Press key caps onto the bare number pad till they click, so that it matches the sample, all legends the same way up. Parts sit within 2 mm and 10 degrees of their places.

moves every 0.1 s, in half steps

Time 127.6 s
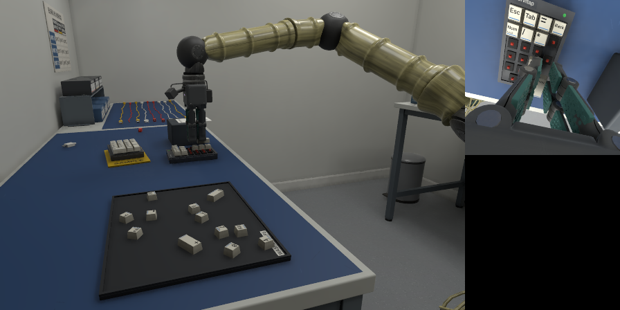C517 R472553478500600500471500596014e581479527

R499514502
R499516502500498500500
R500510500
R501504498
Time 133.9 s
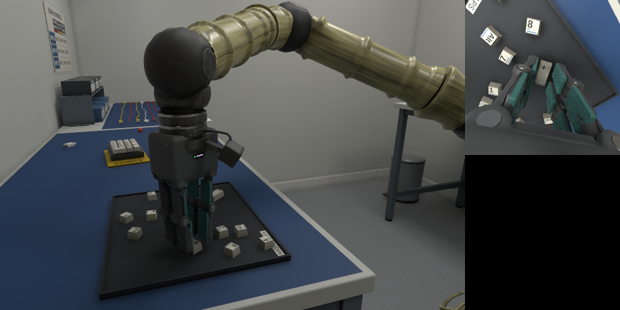C517 R484559352499600500432500426024e534482459

hold
R500502500500500500500
hold
hold
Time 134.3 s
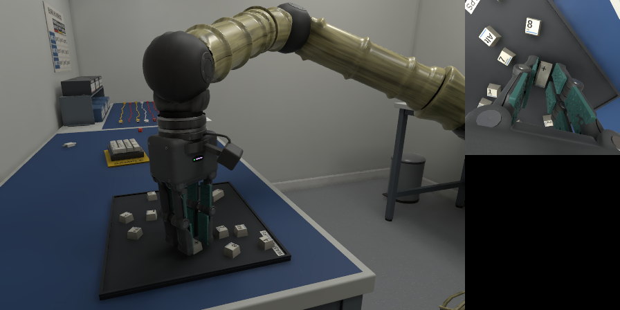C517 R484560352500600500432500426024e534482459

hold
R500500500500500500476
hold
hold
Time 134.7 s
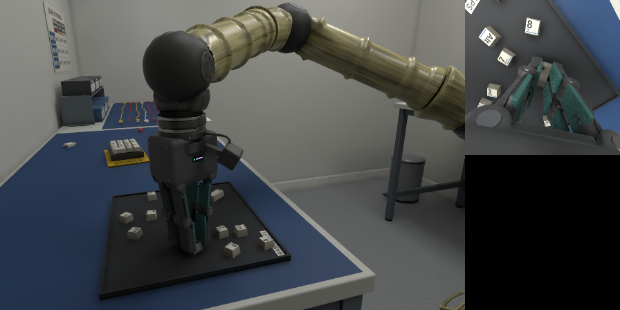C517 R484560352500600500432500426015e534482459

hold
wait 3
R501494498
R502484501500502500500
R499470513500506500500
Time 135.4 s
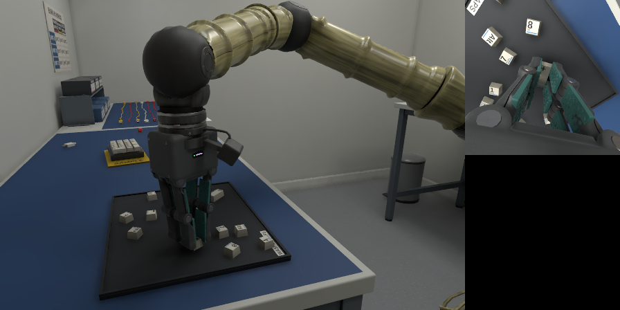C517 R484559352500600500432500427015e534481459

R495458528500514500500e516482526
R492456559500528500500e522480547
R487464587500542500500e532476566
R485476610500552500500e537480581
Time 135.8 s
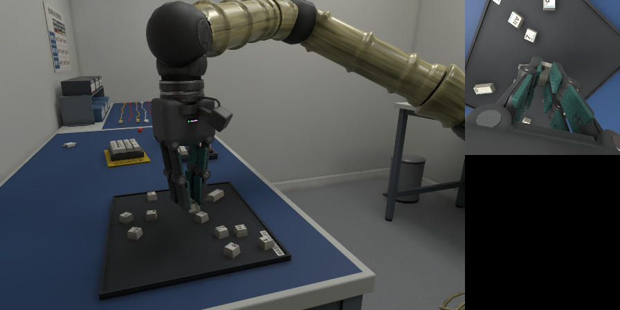C517 R482549367500600499415499447015e539477469

R484490623500558500500e539486586
R482498628501560498500e544488586
R482500628503562499500e544492580
R481498626502562501500e545494576
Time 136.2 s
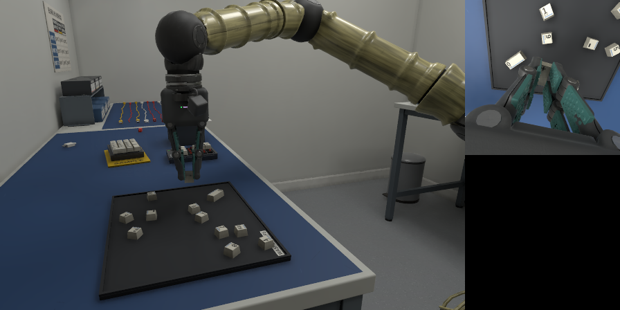C517 R478549396500600499400500491015e549474488

R483500625502560501500e547496572
R483498626501560498500e546498568
R483498626501562498500e545500565
R483498625502560501500e545502561
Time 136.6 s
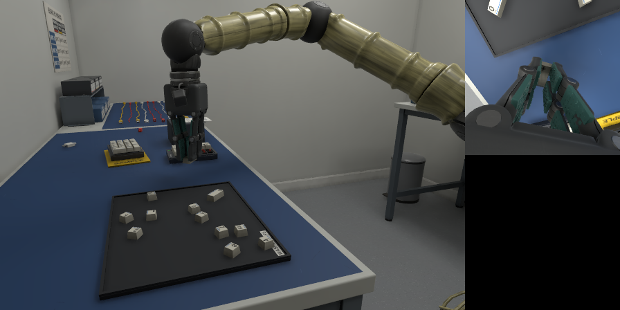C517 R474549424500600499407501537015e560474504

R483500625502560501500e545504556
R483500626502562501500e542506551
R483502626503560499500e540506546
R482504622503558499500e535510542
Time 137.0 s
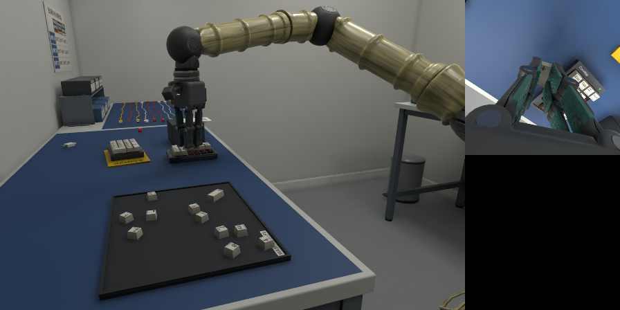C517 R471549452500600499434501575015e570476516

R484508612502554501500e531510536
R485512597502548501500e525510529
R489512582502540501500e519510523
R492510559502528501500e513506516
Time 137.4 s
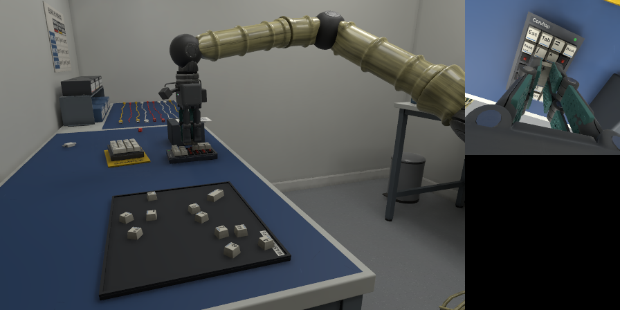C517 R468552473500600499463501593015e576478523

R494506538502518501500e507504509
R496504520502510501500
R500502506500506500500
R500500500500502500500
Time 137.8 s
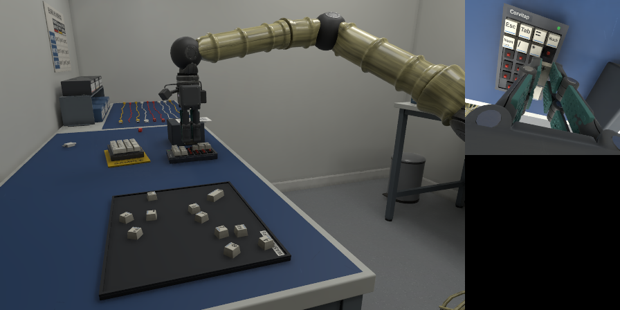C517 R468553477500600500470500596015e577479525

hold
hold
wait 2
R501498496
hold
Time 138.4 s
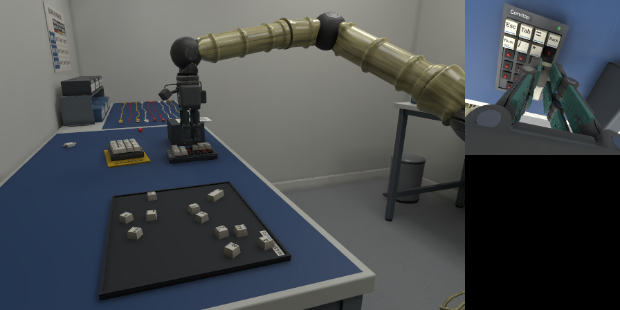C517 R468553477500600500470500595015e577479525

hold
hold
R500506500
R498512499
R499512497
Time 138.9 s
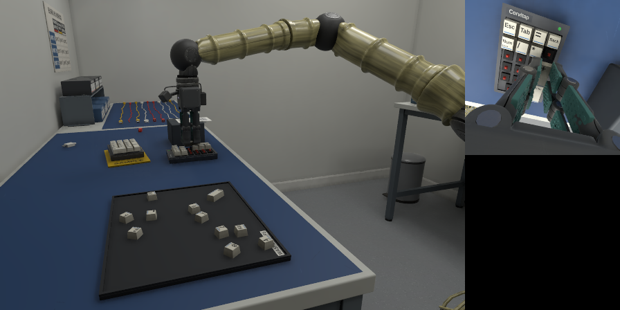C517 R467555477500600500470500595015e577479525

R501508498
hold
hold
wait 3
R500500500500500500510
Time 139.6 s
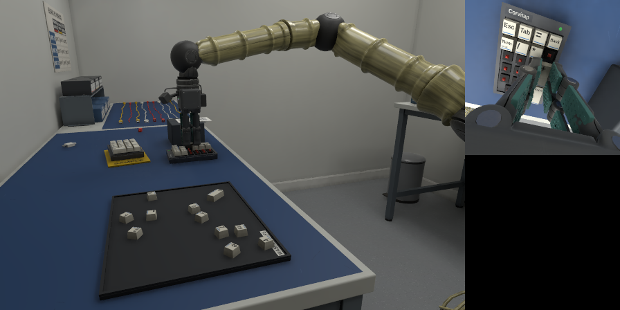C517 R468555477500600500470500595015e577480525

R500500500500500500509
hold
hold
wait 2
R500498496
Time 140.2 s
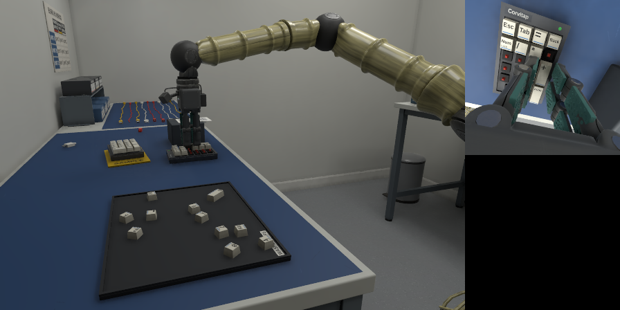C517 R468555477500600500470500595024e577480525

R497492490
R494490483
R489492472
R489498472
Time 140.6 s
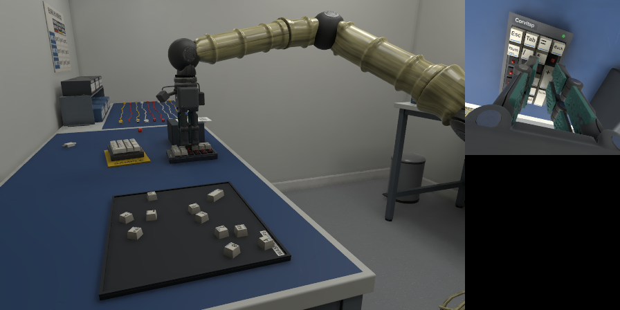C517 R466554473500600500470500595024e575478522

R494502483
R498510493e494508500
R501520498e494514504
R501522498
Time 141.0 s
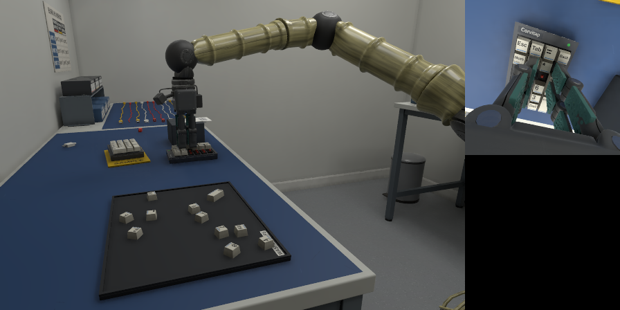C517 R465555471500600500470500595024e573479521

R501520498
hold
hold
R500514500
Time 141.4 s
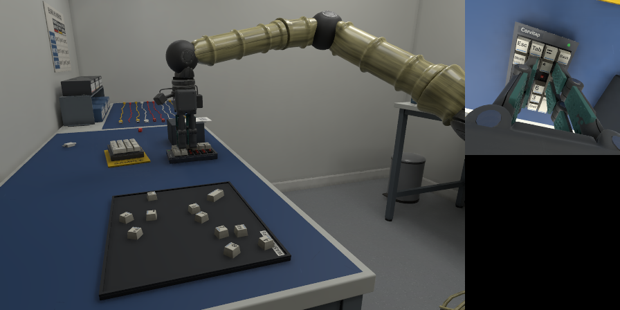C517 R465555471499600500470500595024e573479521

R499508497
R499492487498494499500
R500478468500486500500
R501470438500474500500e484488476
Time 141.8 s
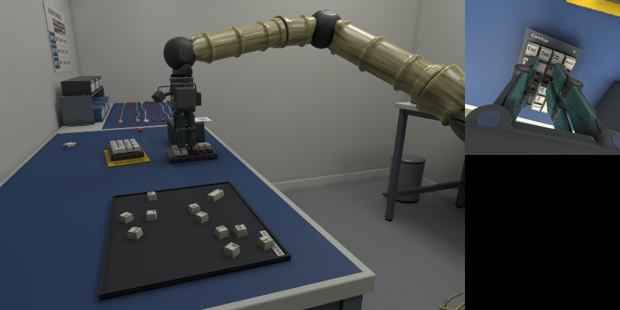C517 R465552466500600500463500593024e572478520

R501474410500462500500e473488466
R500488390500454500500e462490455
R499498377500448500500e456494448
R499500371500446500500e452496442
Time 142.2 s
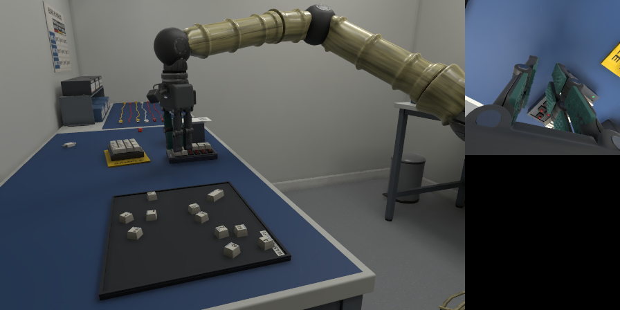C517 R465550441500600500432500573024e564476510

R501500371500446500500e451496438
R500500373498444499500e452500436
R500500373498444499500e452504432
R498502373500446500500e453504428
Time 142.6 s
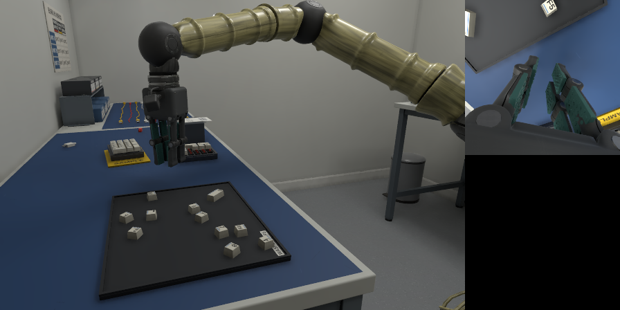C517 R464550417500600500410500543024e553475496

R498506373499446502500e452508425
R501512378497448501500e454512426
R500518386498452499500e458518427
R500520401500458500500e463520436
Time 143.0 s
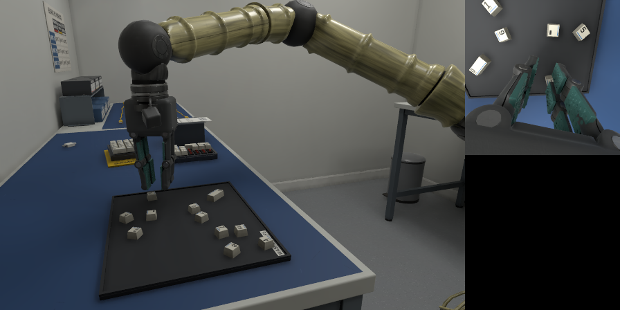C517 R464553390500600500400500504024e543478478

R501522416499464502500
R500518440497474501500
R500516461498482499500
R500508478500490500500
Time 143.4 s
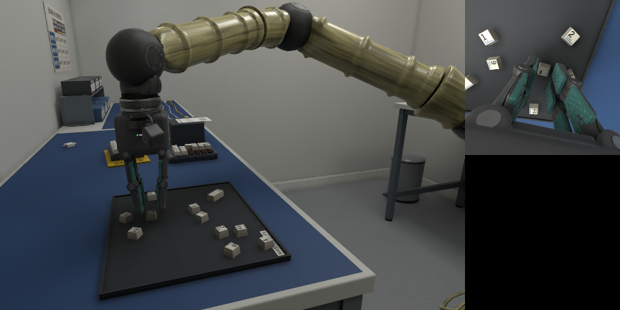C517 R464557376500600500402500483024e537481469

R499502491
R501500498
hold
hold
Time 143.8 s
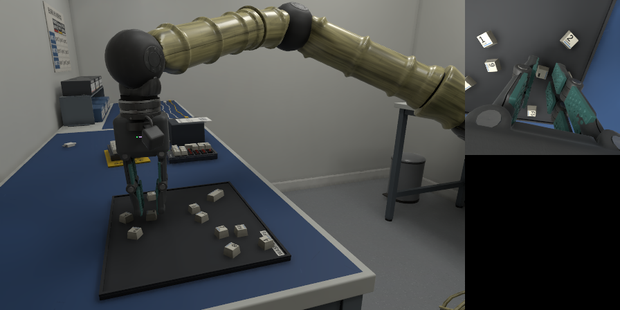C517 R464557374500600500402500481024e537481468

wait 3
R500500500
hold
hold
R500506500500498500500
R500512500
R502514501
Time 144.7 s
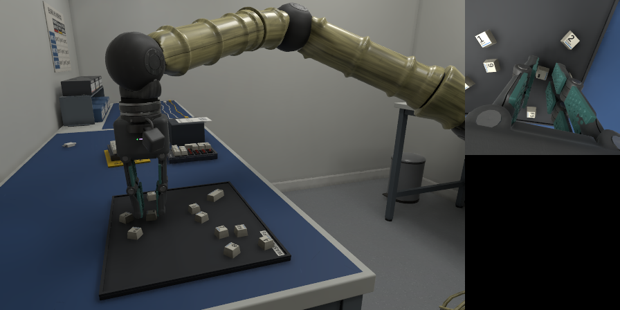C517 R464559375500600500402500481024e537481468

R502510501
R500506500
Re498508506
R500500500
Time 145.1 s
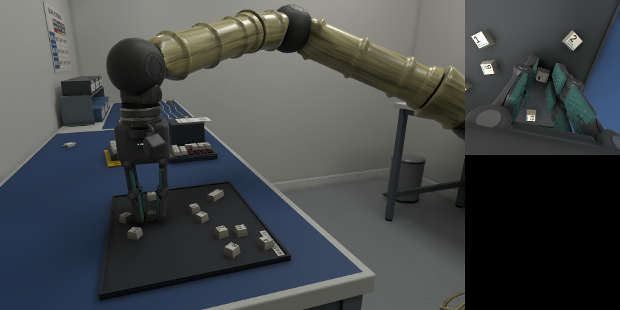C517 R464560375500600500402500481024e536482468

hold
R500498500499500502476
hold
hold
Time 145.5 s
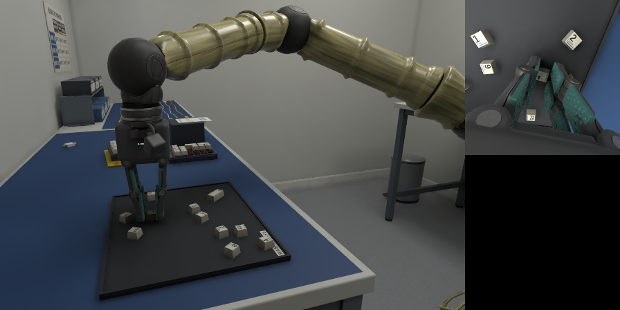C517 R464560375499600500402499481015e536482469

R501500498
hold
hold
R500498500
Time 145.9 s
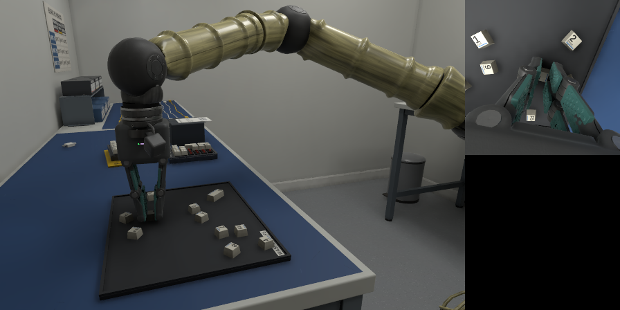C517 R464560375499600500402499481015e536482469

R500494500
R501484503500502500500
R500470511500510500500
R499458525500522500500
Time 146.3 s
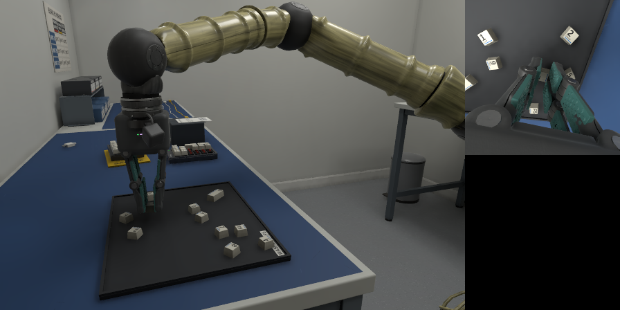C517 R464556376499600500401499486015e537480469

R498456553500546500500e525474534
R497462578501568498500e533472547
R495476599499586497500e540470557
R496490610500596500500e542472562
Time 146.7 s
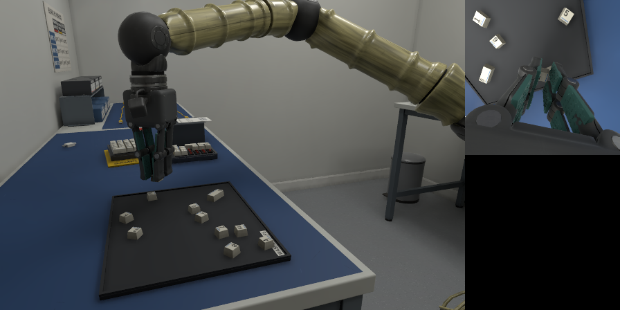C517 R463549395500600499409500541015e545474479

R496496614500598500500e544476562
R496498614500600500500e543476554
R497500613501600498500e543478549
R496498614503600499500e543478545
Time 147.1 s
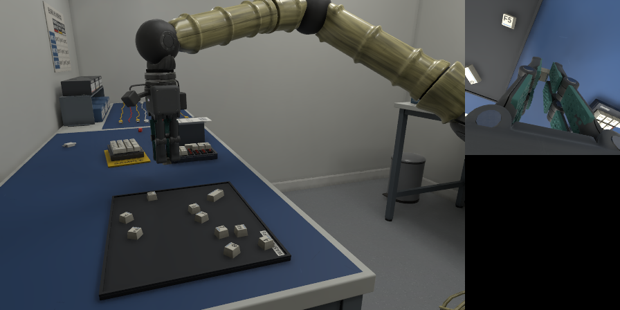C517 R462549420500600499463501593015e555469492

R494498614502600501500e541480542
R494498614500600500500e540482539
R496500614501600498500e538482534
R497500613503600499500e536484529
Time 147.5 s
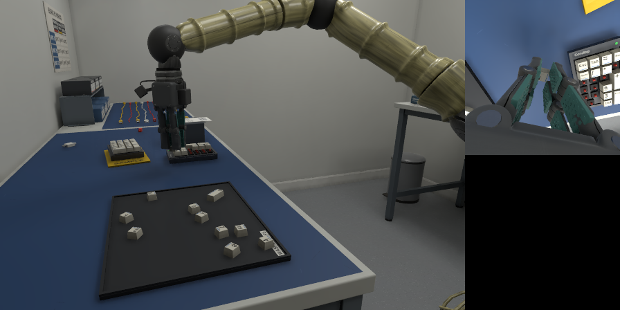C517 R462549443500600499529501596015e564465501

R496504608502596501500e533486526
R497508602500590500500e528490522
R497510589500578500500e519492516
R497514574503566499500e513496511
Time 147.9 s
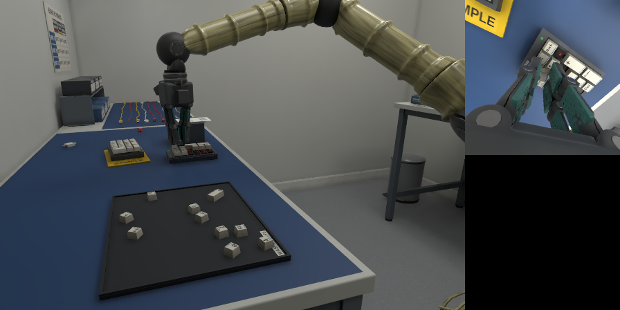C517 R461551468500600498586501551015e570463506

R497512552503548499500
R499508534502532501500
R500504517502518501500
R502500507500508500500
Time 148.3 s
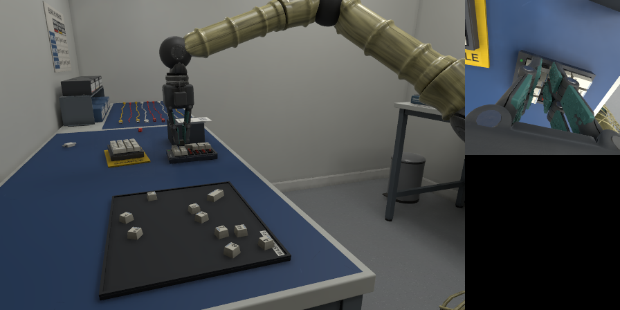C517 R461553475500600499595500531015e572462507

R500500500
hold
hold
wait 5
R499506497
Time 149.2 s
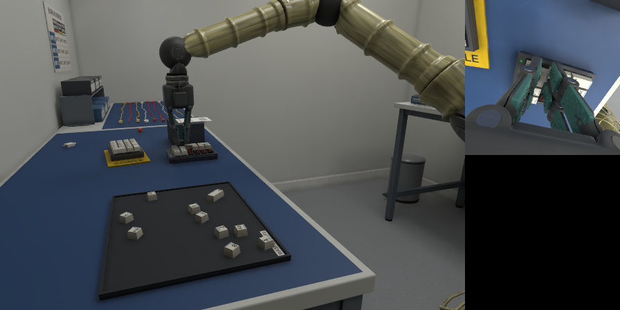C517 R461553475500600499595500530015e572462507

R499512497
R501512498
R501508498
R501504498
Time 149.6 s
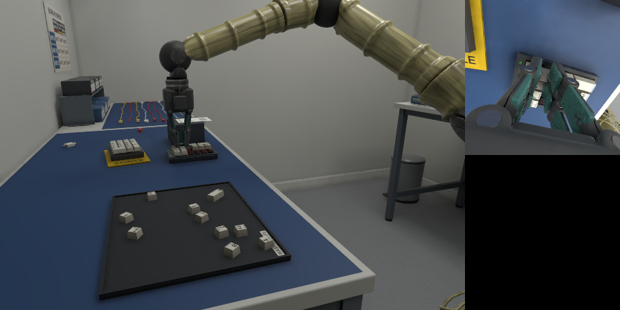C517 R461556474500600499595500530015e571463507

hold
hold
R501500498500500500510
R501500498500500500509
hold
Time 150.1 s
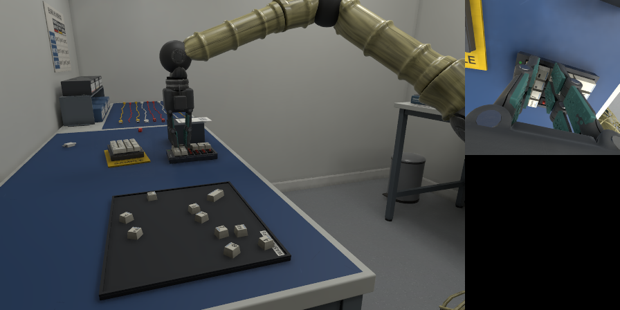C517 R461556474500600499595500530022e571463507

hold
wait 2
R499498497
R496492494
R491490486
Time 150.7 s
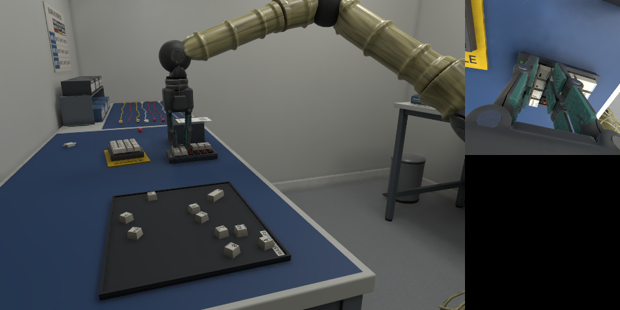C517 R460555474500600499595500530024e571463506

R485492477e484502485
R484498476e484506485
R491504486e489504489
R496512494e493504497
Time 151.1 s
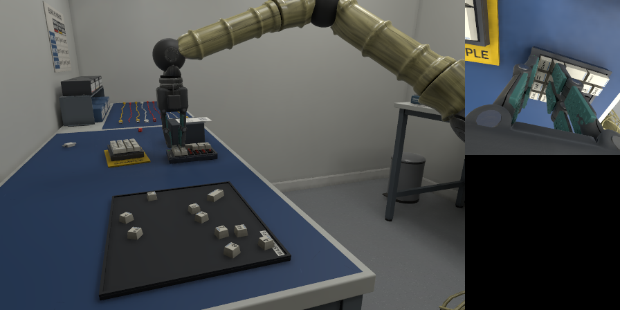C517 R457555470500600499595500530024e568463503

R499520497e493508502
R501520498
R501520498
hold
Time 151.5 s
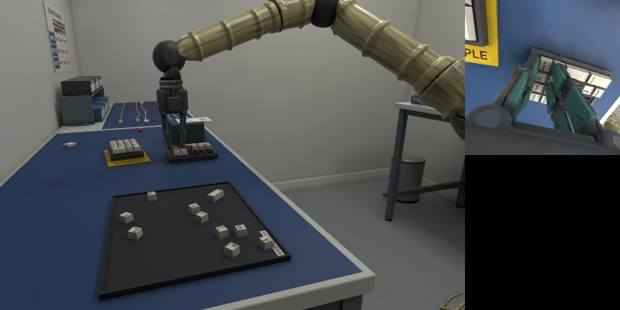C517 R457556470500600500595500530024e567464503

hold
R500514500
R501506496
R503492486
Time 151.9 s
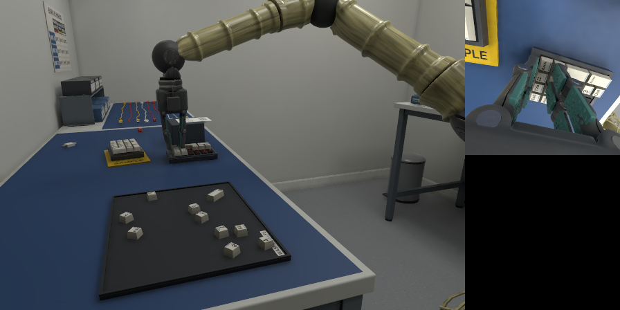C517 R457556470501600500595500530024e567464503

R507476471499498502500
R516468444499496502500e508478486
R526474418500494500500e502476477
R529486400500492500500e498474467
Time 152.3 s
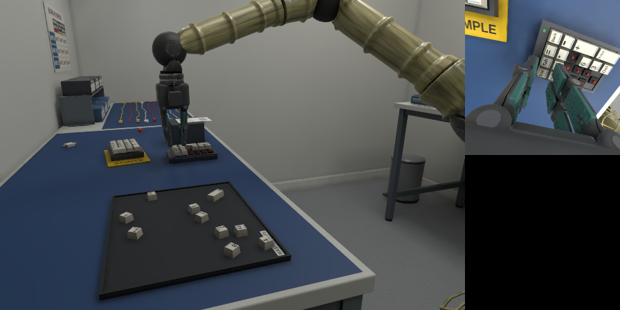C517 R460551460500600499595500532024e568459499

R531496388500490500500e493474458
R535500383500490500500e490476455
R536498381500490500500e489478453
R533498382498490499500e486480449
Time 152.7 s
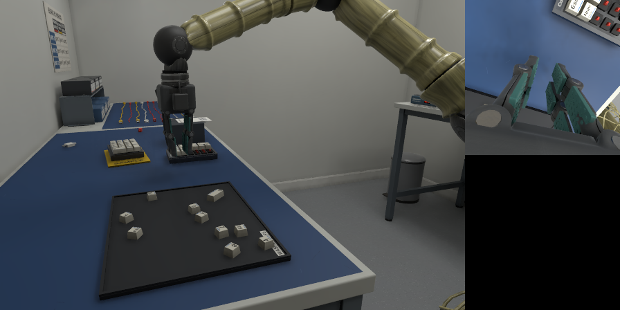C517 R467550432500600500592500540024e566453489

R533500384498490499500e484482447
R533502384500490500500e484484442
R533506384498490499500e483486440
R533512388498490499500e480490441
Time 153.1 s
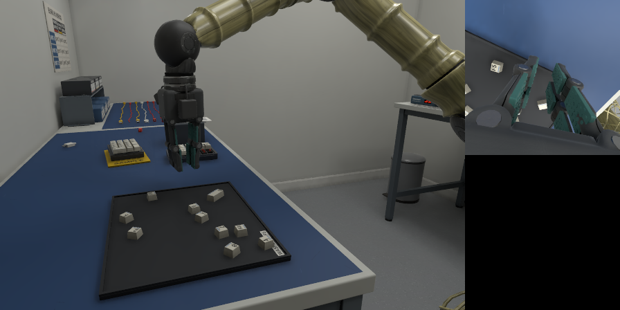C517 R475551406500600500588500547024e562449476

R531518394500490500500e478496442
R528522408500492500500e478500446
R521522424498494499500
R515520446498496499500
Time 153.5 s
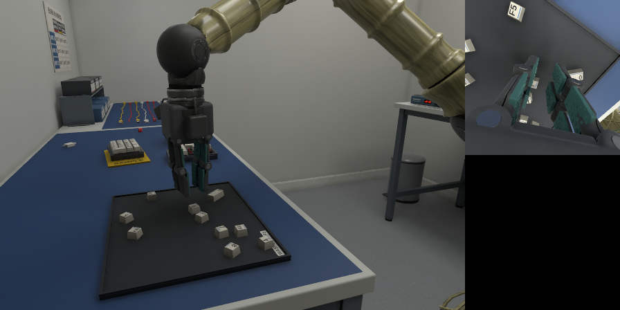C517 R480555386500600500585500552024e558449464

R510516463
R506508479
R504502491
R501500498500498500500
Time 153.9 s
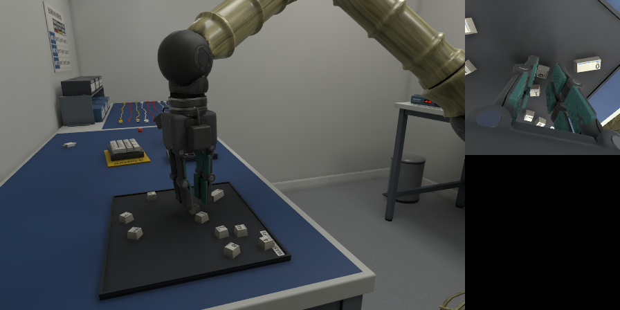C517 R482558380500600500585500553024e556449459

hold
R500500500
hold
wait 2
R500500500
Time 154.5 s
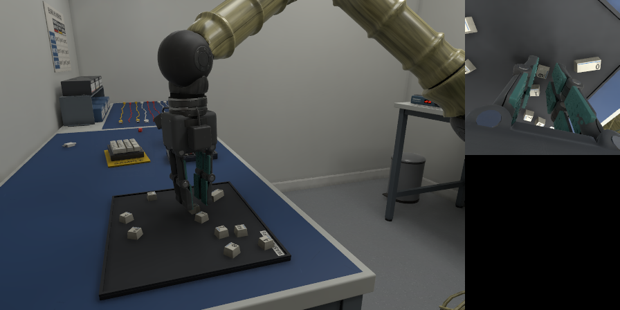C517 R482558380501600500584500554024e556449459

R499500502
hold
hold
hold
R503506499
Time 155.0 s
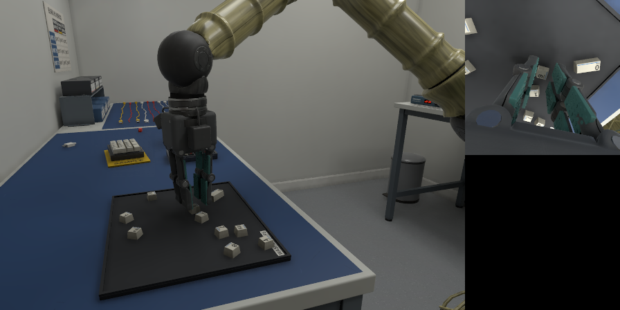C517 R482558381501600500584500554024e556449459

R502510501
R500512500497500501500
R500510500e494508509
Re496508505
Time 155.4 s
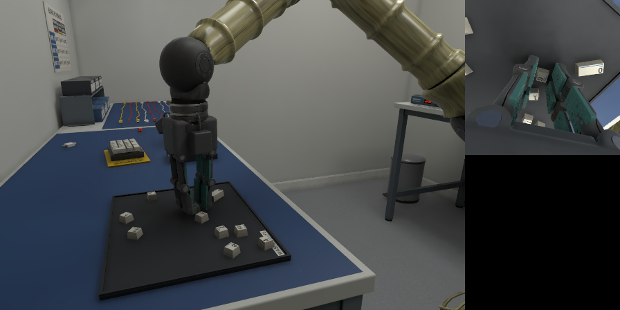C517 R482560381500600499584501554024e556450460

hold
hold
hold
R501500498500500500476
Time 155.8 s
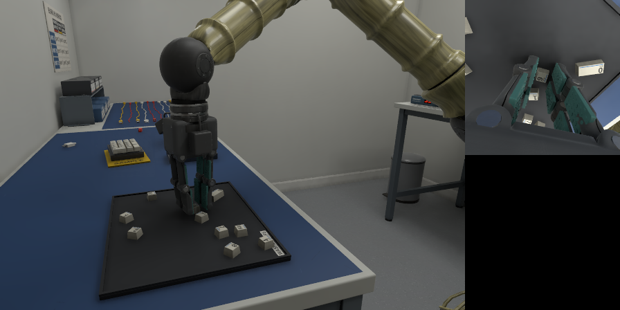C517 R482560381500600499584501554024e556450460

hold
hold
hold
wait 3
R500494500
